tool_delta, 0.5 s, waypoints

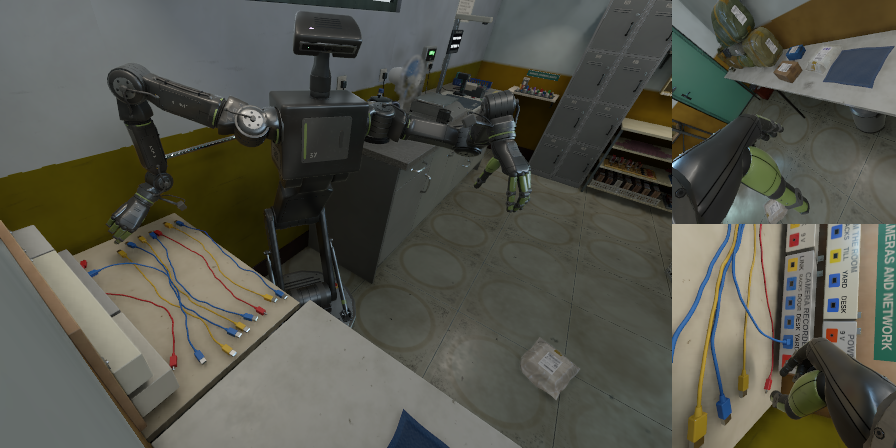R -641 677 764, -67 74 -8, 11 0 -99, 13, tips 16 27 124, 15 67 125, 6 43 74, -10 40 66, -21 39 60. L 446 372 679, 0 100 0, -39 0 92, 96, tips 15 12 123, 21 -106 124, 4 -106 125, -13 -107 122, -28 -104 102. Base. Camera 763, 5 59 80, 100 -9 0

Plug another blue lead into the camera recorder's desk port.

R501462502529500531499t500500500i500500500m500500500r500500500l500500500 L500500500500500500500 B500500500
